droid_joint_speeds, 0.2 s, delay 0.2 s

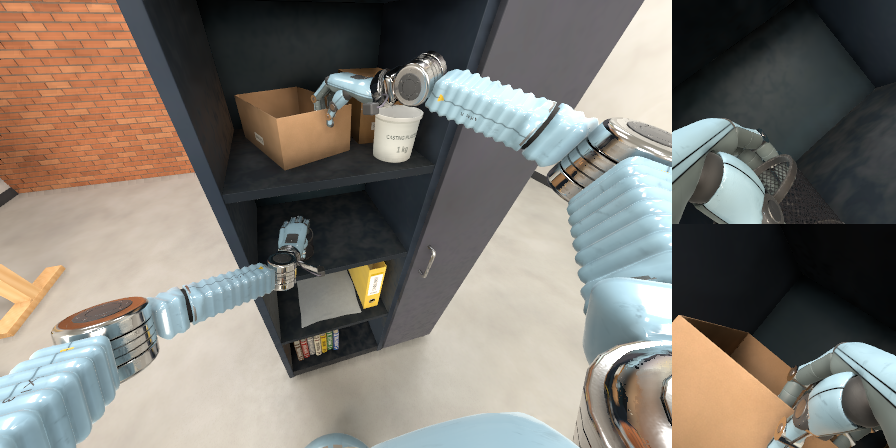R joints 72 69 -52 89 -100 32 -167, 676 -162 1405, 34 19 -92, 81 44 39, 0, tips 17 77 124, 24 94 126, 6 94 126, -11 92 122, -27 95 105. L joints 55 22 -79 72 -15 -45 96, 641 -61 1027, 32 -9 -94, -91 26 -34, 80, tips 16 -38 128, 25 -133 128, 6 -136 127, -12 -132 123, -27 -134 107. Torso joints 612. Camera 94 -23 1579, 72 -20 -66, -27 -96 0

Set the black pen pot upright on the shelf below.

[0.00, -0.01, 0.00, -0.01, 0.01, 0.00, -0.01, 1.00, 0.000, 0.000, 0.000, 0.000, 0.000, 0.000, 0.000, 0.000, 0.000, 0.000, 0.000, 0.000, 0.000, 0.000, 0.000, 0.19, 0.00, -0.03, -0.15, 0.65, 0.17, -0.27, 0.40, 0.002, 0.020, -0.004, 0.003, -0.016, 0.001, -0.001, -0.017, 0.000, -0.003, -0.009, -0.001, 0.000, 0.000, 0.000, 0.000]
